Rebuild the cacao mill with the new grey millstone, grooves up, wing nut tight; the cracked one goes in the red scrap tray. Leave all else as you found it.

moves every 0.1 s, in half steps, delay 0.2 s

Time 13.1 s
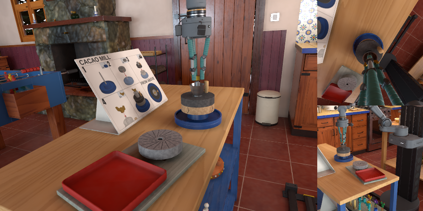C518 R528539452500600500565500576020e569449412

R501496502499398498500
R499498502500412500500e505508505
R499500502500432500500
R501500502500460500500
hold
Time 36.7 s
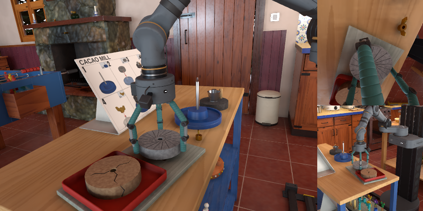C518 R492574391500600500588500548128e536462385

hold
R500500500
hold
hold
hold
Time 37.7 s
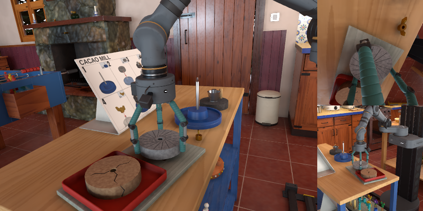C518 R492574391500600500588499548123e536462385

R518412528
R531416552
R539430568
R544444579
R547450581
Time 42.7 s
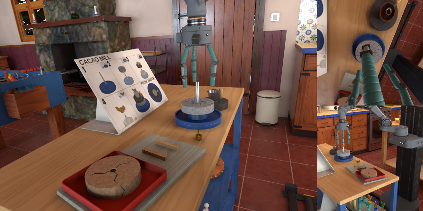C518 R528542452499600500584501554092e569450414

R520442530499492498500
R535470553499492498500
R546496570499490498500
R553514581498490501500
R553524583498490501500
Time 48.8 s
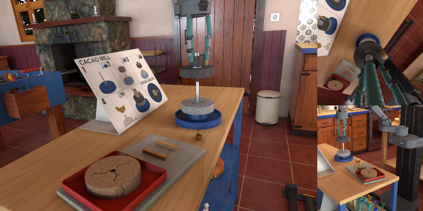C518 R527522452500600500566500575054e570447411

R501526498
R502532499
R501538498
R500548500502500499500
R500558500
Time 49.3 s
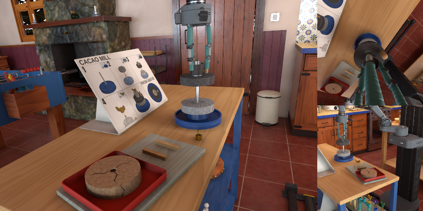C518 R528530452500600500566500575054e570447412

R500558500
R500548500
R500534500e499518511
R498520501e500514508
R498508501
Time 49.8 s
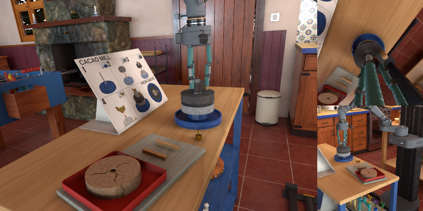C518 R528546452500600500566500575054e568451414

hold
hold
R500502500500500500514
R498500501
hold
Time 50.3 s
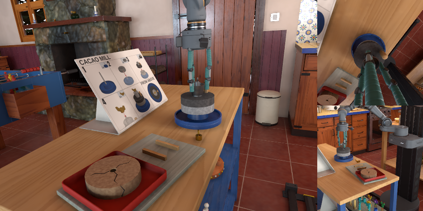C518 R528548452499600500566500575055e569453415

R501496498
R503482497
R502464499499500498494
R500442500
R499428496
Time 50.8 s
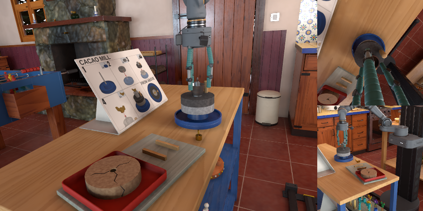C518 R527545452499600500566500575068e569452415

R499426488500498500500
R497434472
R495464452499498498500
R491494434499496498500
R489522422499496498500
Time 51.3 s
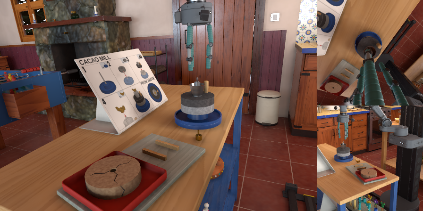C518 R527527448499600501566500576063e571446409

R489540414500496500500
R489548414498496501500
R490552416498496501500
R490562426498496501500
R491572436498496501500
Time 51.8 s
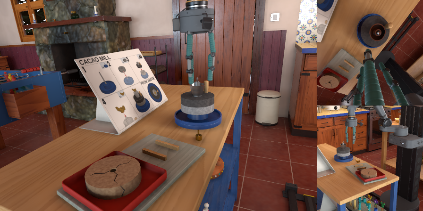C518 R524534428500600501563499578062e572441399

R493582452498496501500
R496588468500496500500e468528503
R498588484500496500500e466538511
R500582494499496502500
R500564500499496502500
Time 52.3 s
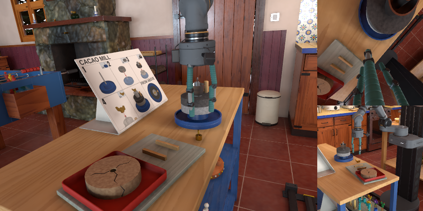C518 R522558412501600501560499580062e565445395

R501542502
R501520502
hold
hold
hold
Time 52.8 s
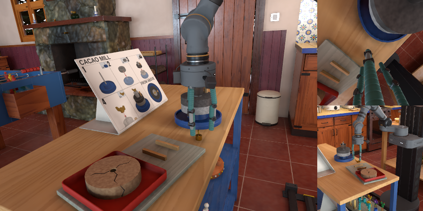C518 R522571411500600500558500582063e558452398

R499516502500500500478
R499532502500502500500
R499536502
R498532501
R500518500
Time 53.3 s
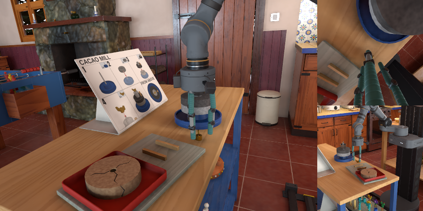C518 R522575412500600500558500581053e556454399

R500506500
hold
R500500500500500500470
hold
hold
hold
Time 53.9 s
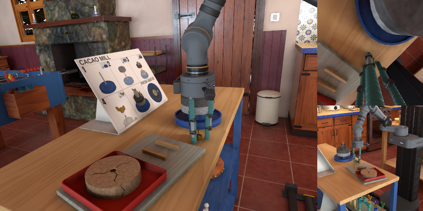C518 R522579412500600500559500581040e554457400

hold
hold
hold
hold
hold
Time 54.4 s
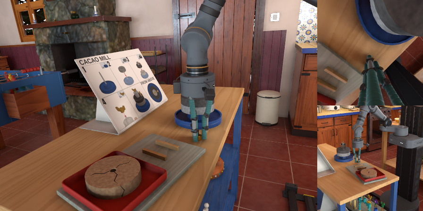C518 R522579412500600500559500581021e554457400

hold
R500480500
R500458500
R503436503
R503418510
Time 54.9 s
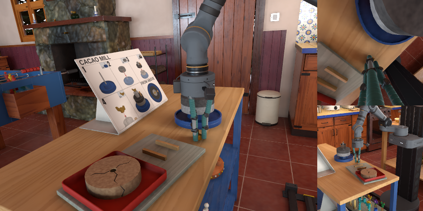C518 R522578412500600500559500581020e555456400

R503408518
R503406528
R505408540
R505414550
R508422562
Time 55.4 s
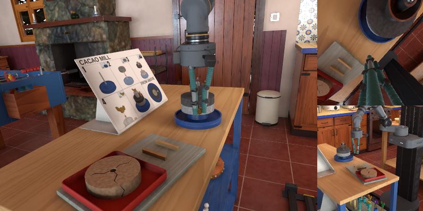C518 R522555416499600500559500581020e566445397

R509428570
R511434578
R510444582
R510456584
R511468578
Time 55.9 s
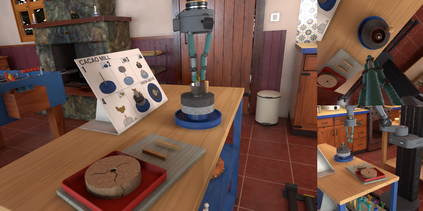C518 R525533433499600500558501581020e572442401

R508498562
R506526544
R502538524
R501536510
R501520502
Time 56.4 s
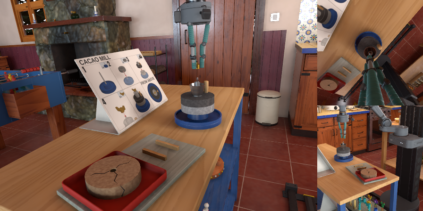C518 R527529451500600500558500581020e570447411

hold
R500500500
hold
R500502500
R502506499
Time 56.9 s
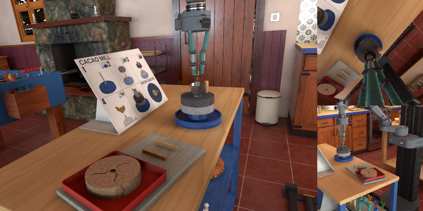C518 R527534452500600500558500581020e569448412

R502512499
R500516500
R500516500
R500516500
R500514500
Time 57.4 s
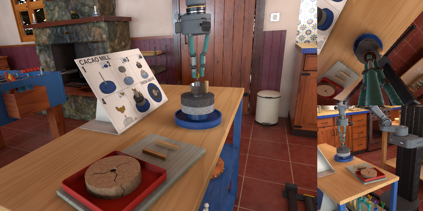C518 R527536452500600500558500581020e569449412

R500508500
hold
hold
R498502499500516500500
R498502499500536500500e503506503
R498502499500560500500
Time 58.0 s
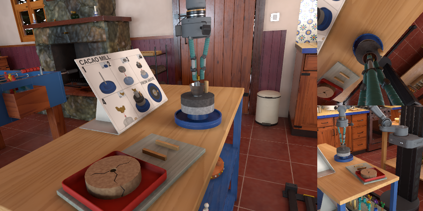C518 R528539452500600500559500581020e569449413

R498502499501582502500
R498502499500594500500
R498502499500592500500
R498502499502574501500
R498502499502554499538
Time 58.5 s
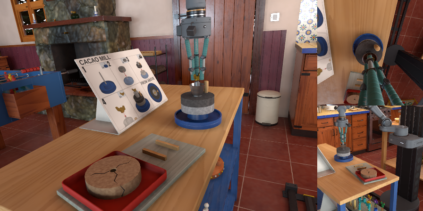C518 R528539452500600500595500532020e569450413

R496502499500530500500
R498500501
R511498501
R526498505502500501500
R529498515
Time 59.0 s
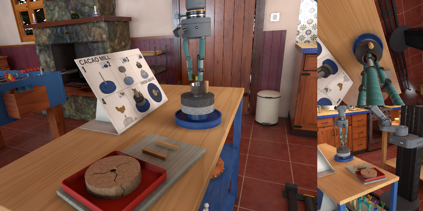C518 R527539452500600499599500490029e568449413

R525500522
R528502519
R536502511
R540500495
R535498478
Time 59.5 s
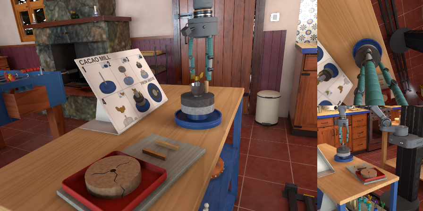C518 R535539456500600500599500490058e573448414

R522500465
R507500459
R489500459
R474500466
R461500479
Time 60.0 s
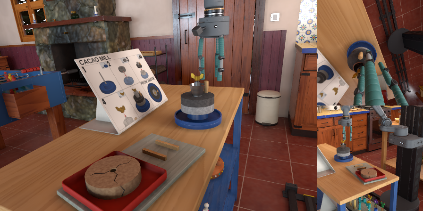C518 R542539450499600501599501489058e580443410

R456500499
R462502519
R472502533
R489502542500500500500
R509500547
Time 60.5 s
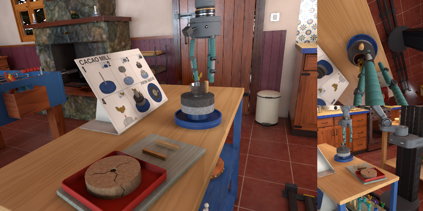C518 R533539447500600500599500490057e573445409

R526500536
R537500523
R543500505
R541500489
R531500471
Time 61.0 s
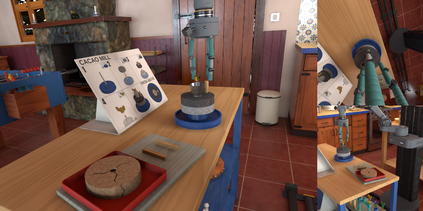C518 R536539456500600499599500490058e573448414

R516500460e523486477
R495500458
R479500462
R464500473
R456500489
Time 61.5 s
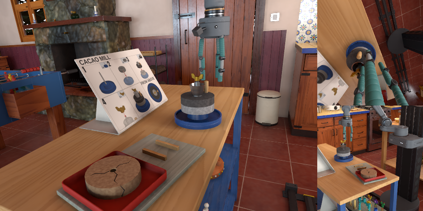C518 R542539449500600501599500489058e580443409

R459502511
R468502527
R483502538
R500500546
R520500542
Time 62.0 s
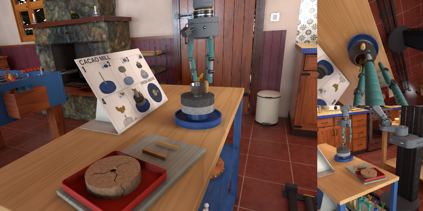C518 R532539448500600500599500490057e572446410

R533500530
R540500512
R542500495
R535500478
R526500464
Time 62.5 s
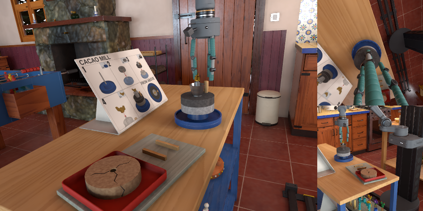C518 R537539456500600500599500490058e575447414

R504500455
R487500458
R469500469
R458500484
R455502504
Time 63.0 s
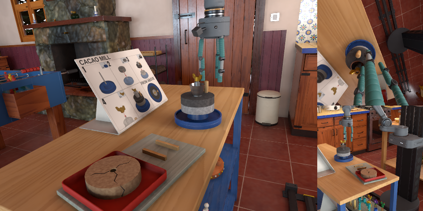C518 R541539448500600501599501489058e579443408

R462502521
R476502535
R493500543
R514500544
R529500538
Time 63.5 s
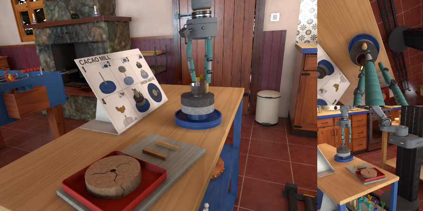C518 R531540449500600500599500490057e571446411

R539500521
R544502503
R538500481
R530500467
R511500458
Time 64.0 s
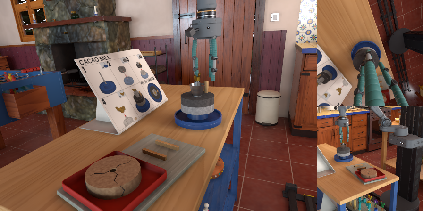C518 R538540456500600500599500490058e575447414

R495500458
R474498466
R461500477
R455502496
R460502513
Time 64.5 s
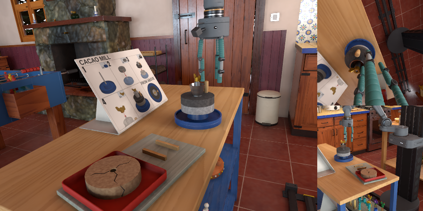C518 R540540447500600500599500489058e578442408

R471502524
R483500527
R493500527
R497500519
R488500509
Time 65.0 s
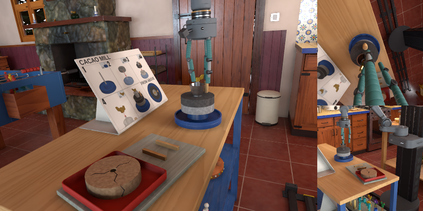C518 R531540449500600500599500490057e571446411

R476500502
R481500499
R493500498
hold
R500500500500500500460
